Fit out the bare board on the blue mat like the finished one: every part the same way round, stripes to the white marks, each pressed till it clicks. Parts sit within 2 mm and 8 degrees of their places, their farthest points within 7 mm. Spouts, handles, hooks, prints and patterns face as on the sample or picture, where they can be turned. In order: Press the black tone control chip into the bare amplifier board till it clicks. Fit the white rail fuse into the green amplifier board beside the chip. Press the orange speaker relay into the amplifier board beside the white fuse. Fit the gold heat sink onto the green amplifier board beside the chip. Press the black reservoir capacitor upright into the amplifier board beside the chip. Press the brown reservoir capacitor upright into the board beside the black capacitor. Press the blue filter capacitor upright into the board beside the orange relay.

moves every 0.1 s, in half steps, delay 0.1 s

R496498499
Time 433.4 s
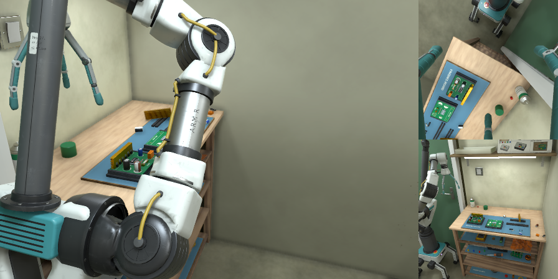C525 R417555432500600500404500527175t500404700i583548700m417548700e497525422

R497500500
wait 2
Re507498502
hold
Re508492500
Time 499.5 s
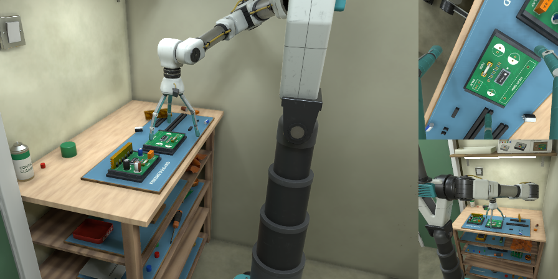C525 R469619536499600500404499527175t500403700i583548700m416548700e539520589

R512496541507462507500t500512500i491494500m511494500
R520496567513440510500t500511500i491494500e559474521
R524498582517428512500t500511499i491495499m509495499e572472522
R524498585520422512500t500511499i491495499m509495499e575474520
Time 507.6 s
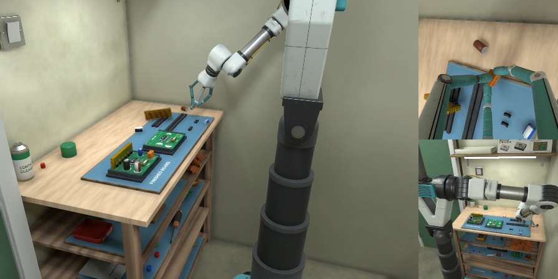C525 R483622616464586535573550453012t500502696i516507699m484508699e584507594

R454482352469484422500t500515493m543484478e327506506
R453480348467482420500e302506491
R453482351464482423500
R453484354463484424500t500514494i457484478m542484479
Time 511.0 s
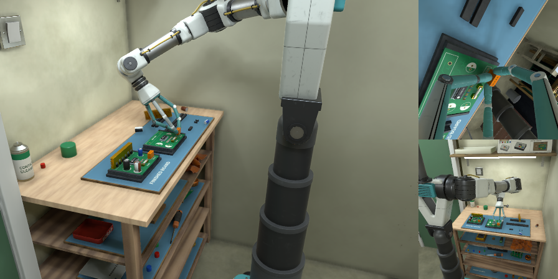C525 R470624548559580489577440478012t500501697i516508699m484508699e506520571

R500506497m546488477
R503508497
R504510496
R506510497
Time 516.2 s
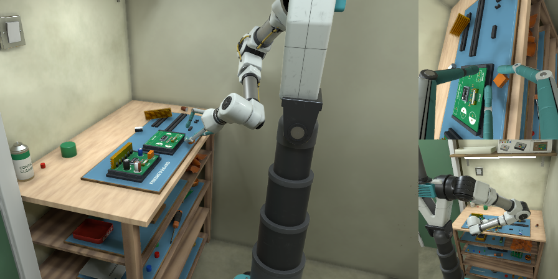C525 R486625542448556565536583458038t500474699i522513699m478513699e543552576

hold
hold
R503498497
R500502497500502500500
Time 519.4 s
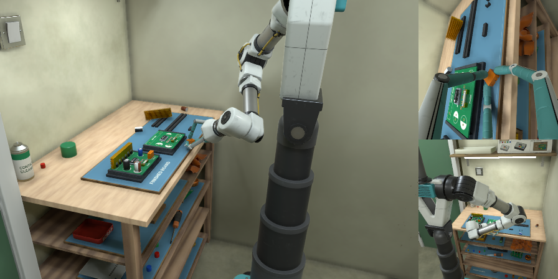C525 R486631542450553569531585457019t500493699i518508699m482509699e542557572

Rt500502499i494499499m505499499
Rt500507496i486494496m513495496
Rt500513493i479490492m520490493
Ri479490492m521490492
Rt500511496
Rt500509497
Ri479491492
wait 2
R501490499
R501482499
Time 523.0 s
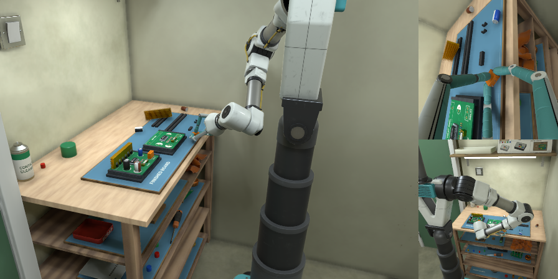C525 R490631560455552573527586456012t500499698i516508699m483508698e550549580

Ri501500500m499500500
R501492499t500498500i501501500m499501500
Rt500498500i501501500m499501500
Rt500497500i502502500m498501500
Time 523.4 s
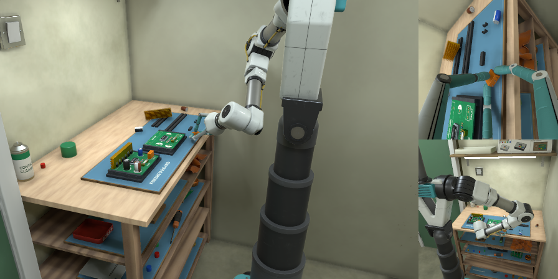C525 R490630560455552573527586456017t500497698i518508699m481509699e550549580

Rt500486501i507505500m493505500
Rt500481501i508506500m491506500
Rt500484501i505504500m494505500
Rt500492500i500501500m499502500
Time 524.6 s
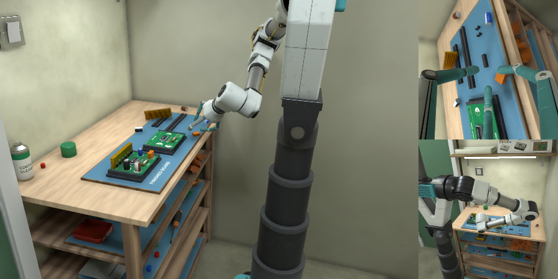C525 R490624560461566564509572431038t500475700i522513699m478513700e556542585

R496488504439552517500
R496488504442556515500
R497490506442558512500
R497492506443560508500
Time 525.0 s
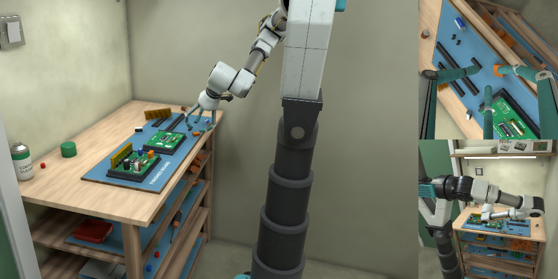C525 R490623560471583547477542412038t500475700i522513699m478513700e563532590

R496492507446564505500
R494494506448566501500
R494494506451566495500
R496496507453568492500
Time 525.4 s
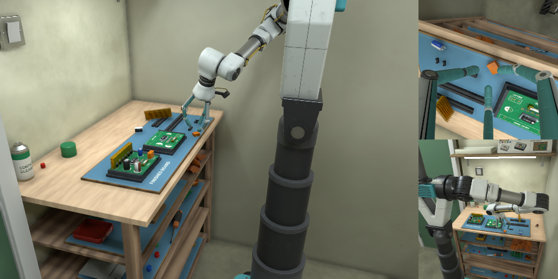C525 R490624560484595527444513419038t500475700i522513699m478513700e568524593

R496496507455568488500
R497500506458570485500
R494500506459570481500
R497500506462570475500e483490503
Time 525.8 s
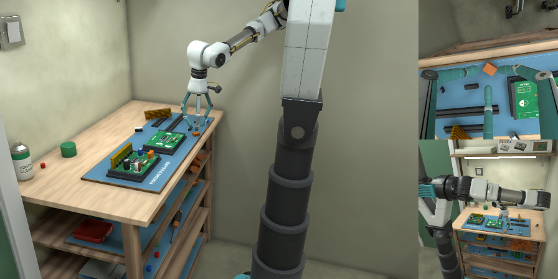C525 R490624560498600505416501446038t500475700i522513699m478513700e569519594

R496500507465570473500
R496500504467570468500
R496502504469568466500
R496502504472568460500
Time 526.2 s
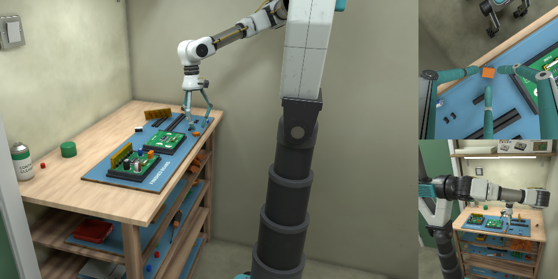C525 R490624560512598482402509485038t500475700i522513699m478513700e565519594

R496502504474566456500
R497502506477564453500
R497504506480562450500e438522488
R499504504481558446500
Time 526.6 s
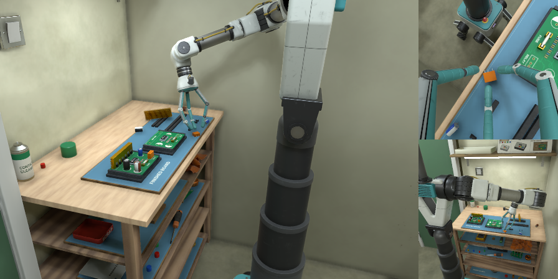C525 R490625560525588460409535520038t500475700i522513699m478513700e557522592

R496506504484556443500
R496506504485554439500
R499506504488550436500
R499506504488548433500
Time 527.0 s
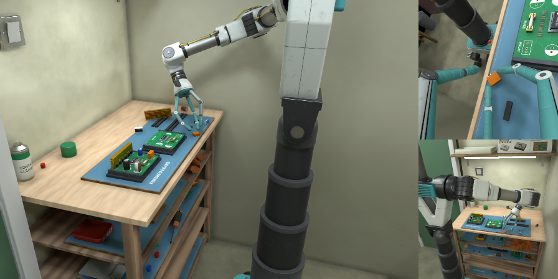C525 R490625560538570439442569544038t500475700i522513699m478513700e542529587

R499504501492538443500
hold
R503498497500508486500
hold
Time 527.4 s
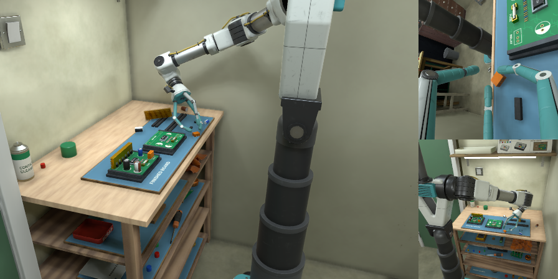C525 R489625560543558430469582549038t500475700i522513699m478513700e533534582

hold
hold
R500506497500498500500
R499516496
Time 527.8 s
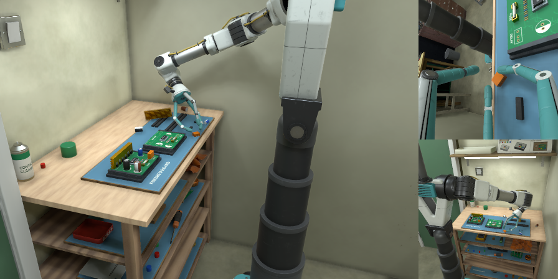C525 R490625560543558431469582549038t500475700i522513699m478513700e533534582

R499522496500498500500
R500522497
R503518497
R503514497
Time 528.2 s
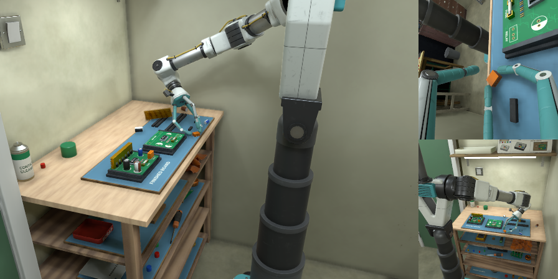C525 R489629560544557431469582548038t500475700i522513699m478513700e530537580

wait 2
Ri500502501
Rm500503501
hold
Ri501504501m501504501
Rt500506500i496500501m505500501
R504502496m505500500
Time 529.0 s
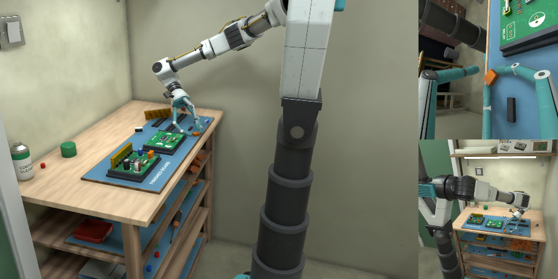C525 R489630561544558431469582549036t500475700i521510699m478510699e529538579

R504504493t500506500i495499500m506499500
R504504493t500506500i494499500m506499500
R504504493t500506500i494499500
Rt500506500i499502500m501503500
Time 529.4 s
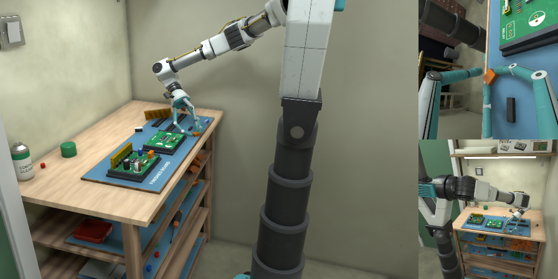C525 R489631560544558431469582549025t500482700i518508699m482507700e529538579

Rt500506500
Rt500506500
Rt500506499
Rt500506500
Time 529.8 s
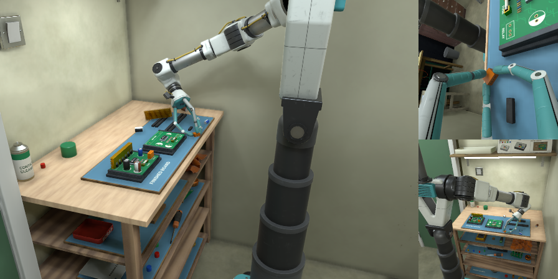C525 R489631560544558431469582549019t500491700i518506699m482506699e529538579

Rt500502499i498502500m503503500
Rt500506497i490498497m511498497
Rt500512494i482493494m518493494
Rt500515494i477491492m523491492
hold
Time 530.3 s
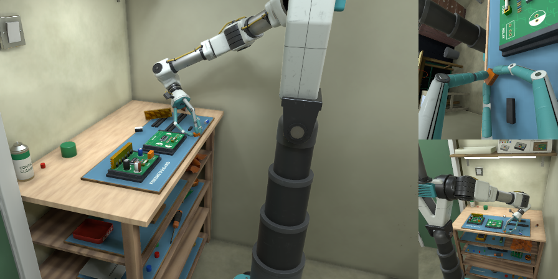C525 R490631560544558431469582549014t500495698i517506699m483506699e529538579

hold
R504492496
R504484496
R504474496
R501466496t500510496i477490491m523490491
R501462496
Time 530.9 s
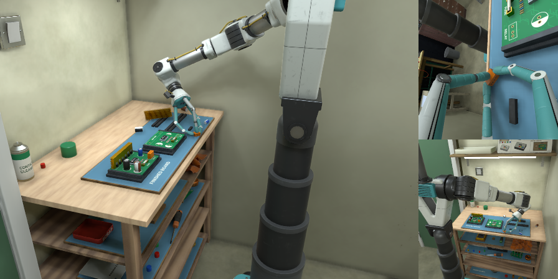C525 R490630560544558431469582548013t500498697i517507699m484507699e531537580

R503462497
R503474497
hold
Rt500509497i476491491m524491491
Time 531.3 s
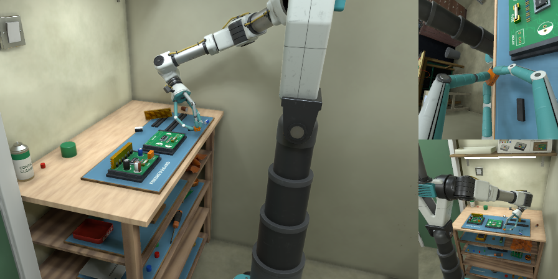C525 R490624560544558431469582549013t500498697i517507699m484506699e533534582

hold
R500496497
hold
R499490493505498511500t500515493i468487486m531487486
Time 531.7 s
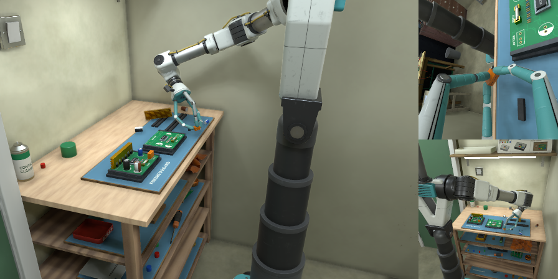C525 R490624560544558431469582549013t500498698i516507699m484507699e533534582

R495482486515492533500t500516493i466486485m533486485
R492474477525488551500m534486485e598440550
R491472470534484564500e615430550
R489474466539480569500i466486484m535486484e617434540
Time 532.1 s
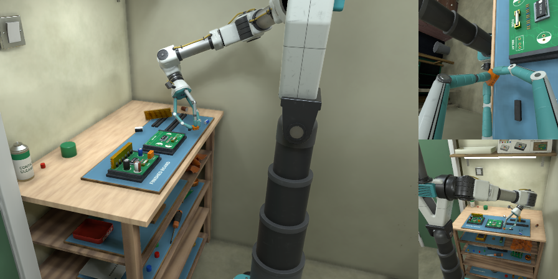C525 R488623559537568437455573553012t500499697i516507699m484506699e542529587

R488476462540478570500t500514494e611444529
R486478460541476569500e603450520
R488478459544474566500
R488480459547472563500
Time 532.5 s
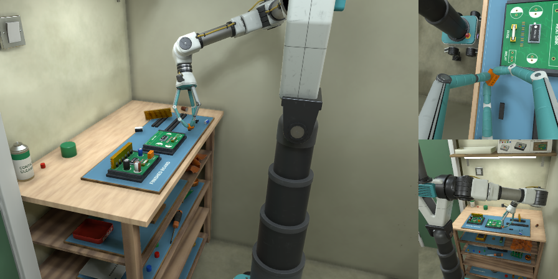C525 R484621555511591459426534558011t500499697i516507699m484506699e561518594

R488482459549470562500i465487484m535487484
R486486460550470557500
R488490462553472555500
R486494463553474552500
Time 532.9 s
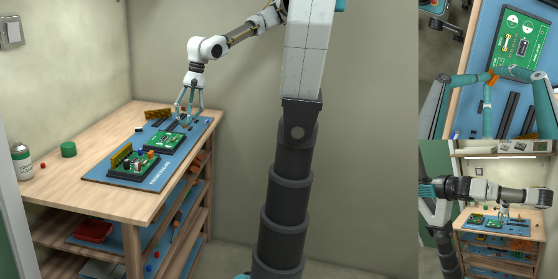C525 R480619551481597486412489547011t500499697i516507699m484507699e573515594

R485506464552476547500t500513495i465487485m536488484
R486514469543480539500
R492522477528488526500
R496522490
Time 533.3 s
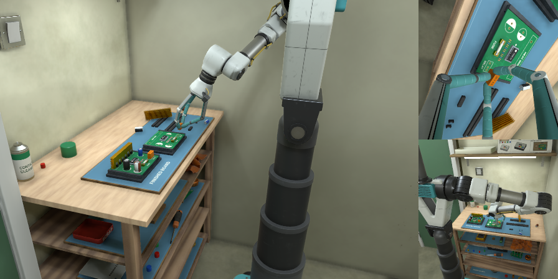C525 R476620547453588511416452524011t500499697i516507699m484507699e574524592

Rt500512495i465488485m535489484
hold
hold
R500498497
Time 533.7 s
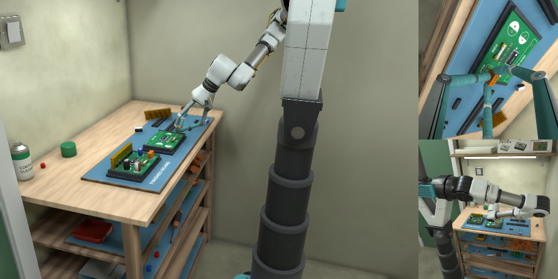C525 R476622546450586513417448521012t500499697i516507699m484507699e574525592

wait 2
Rt500511496i465489484
R501498499
R499502499
R499504499
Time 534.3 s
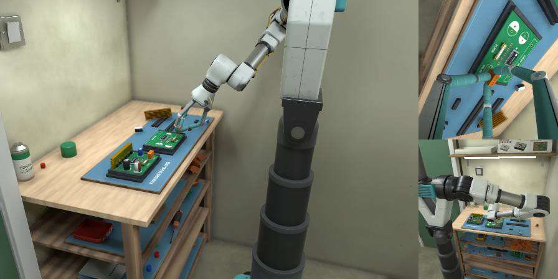C525 R476623546450586513417448521012t500499697i516507699m484507699e574525592

R499506499
R499504499
R499502499
Rt500510497i464489484m536489484
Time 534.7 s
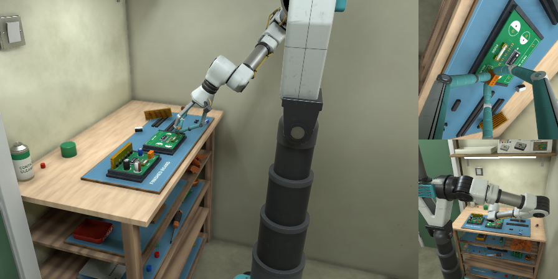C525 R475624546450586513417448521012t500499697i516507699m484507699e573526592

hold
hold
hold
R501498499500500497500
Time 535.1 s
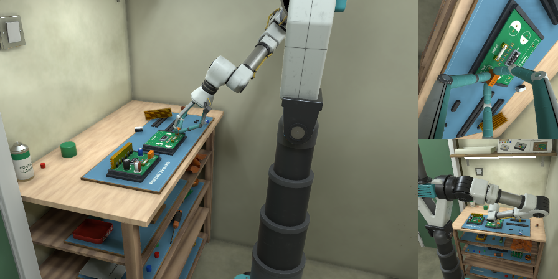C525 R475624547450586513417448521012t500499698i516507699m484507699e573526592

R501498496499500493500
R501498496497500491500
R501500496
R501502499
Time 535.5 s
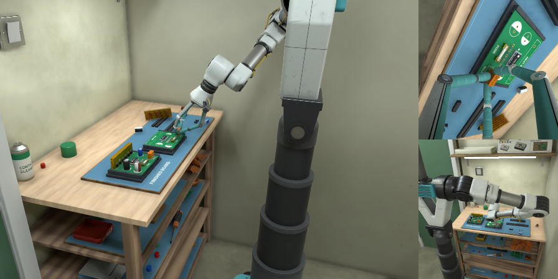C525 R475624546452587512416451522012t500499698i516507699m484507699e572526592

R501504499
R501506499
R500508497t500509497i463490484
R500508497m537490483
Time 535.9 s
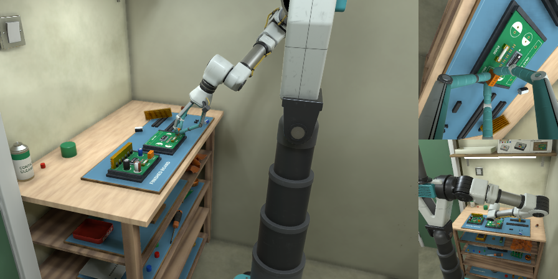C525 R475625546453588512415452522012t500499698i516508699m484507699e572526592

R501510499
R501510499
R500498497500500500500
hold
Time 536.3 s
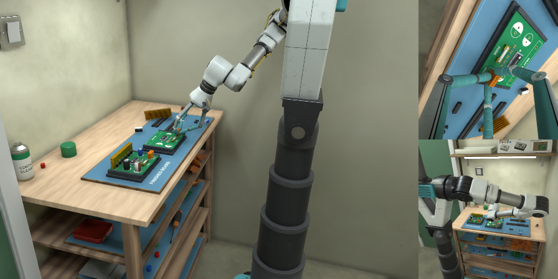C525 R475625546453587512415452522012t500500698i516509699m484509698e572527592

R499498499
Rt500507497
hold
Ri463489483
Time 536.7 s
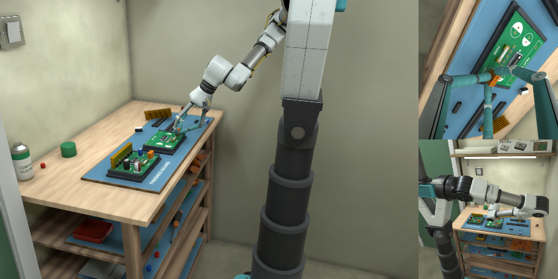C525 R475625546453588512415452522012t500500698i516509699m484508698e572526592

hold
R501500499t500508497i461487482m540488482
R501502499t500509497i460487481m541488481
R503506497
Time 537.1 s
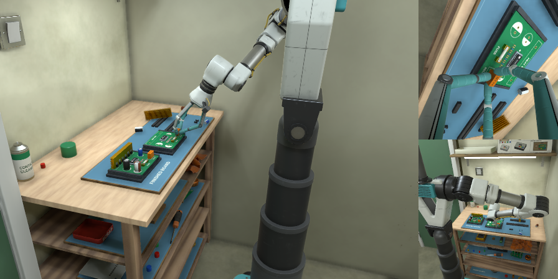C525 R475625546453588512415452522012t500500698i516509699m484508698e572526592

R501508499
R501512499
R501516499
R500518497
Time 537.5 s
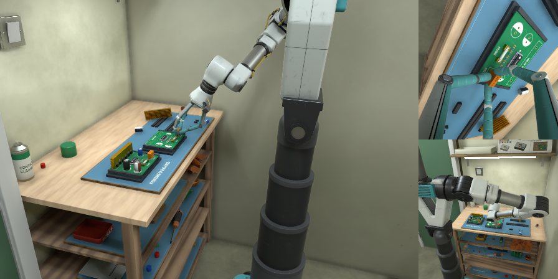C525 R475625546453587512415451522012t500500697i516509699m484509698e572527592

R500520497500500497500
R500520500
R500520500
Rt500518490i467480484m534480484
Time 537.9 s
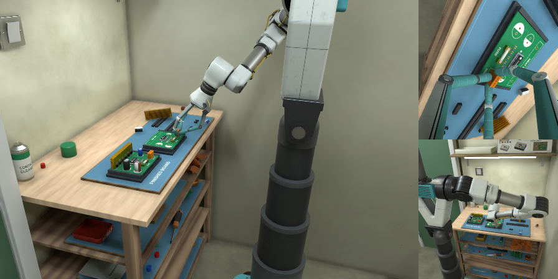C525 R475626546452587512416451521013t500502697i516510698m484510698e572527591

hold
hold
hold
Rt500503500i477493491m522493491
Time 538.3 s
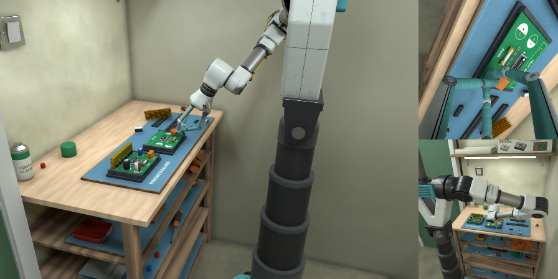C525 R475628546453587512415451522006t500518688i504497692m497496692e572528591

hold
Rt500474512i505508507m495509507
R503498497t500464512i510511507m490511507
R503488497t500464509i514514506m485514506
